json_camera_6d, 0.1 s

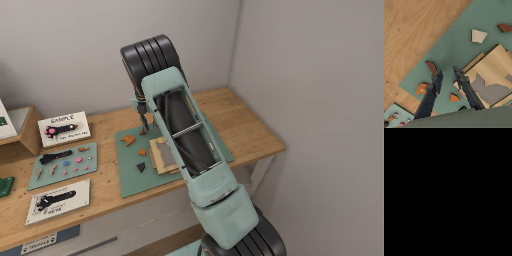R -196 -1 849, 0 71 71, 99 12 -11, 34. Base. Camera 654, 0 -71 -71
{"arm": {"position": [-0.196, -0.001, 0.849], "rotation": [0.163, -0.695, 0.700, 0.987, 0.118, -0.113], "gripper": 0.034}, "base": [0.000, 0.000, 0.000]}

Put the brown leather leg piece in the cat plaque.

{"arm": {"position": [-0.197, -0.003, 0.846], "rotation": [0.163, -0.696, 0.699, 0.987, 0.118, -0.113], "gripper": 0.034}, "base": [0.000, 0.000, 0.000]}
